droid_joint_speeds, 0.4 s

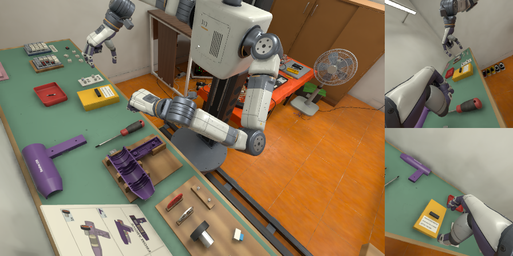R joints 106 60 -101 127 60 -77 78, 508 -222 977, 3 0 -100, 99 -12 3, 73, tips 15 3 124, 23 90 125, 6 91 125, -10 40 66, -21 39 59. L joints 33 28 -22 107 86 -70 -38, 517 57 933, 12 -48 -87, -20 84 -50, 0, tips 21 -44 81, 18 -48 124, 6 -44 74, -10 -41 66, -22 -39 60. Torso joints 630. Base. Camera 757 511 1399, -53 -43 -73, -73 66 14

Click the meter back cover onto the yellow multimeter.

done
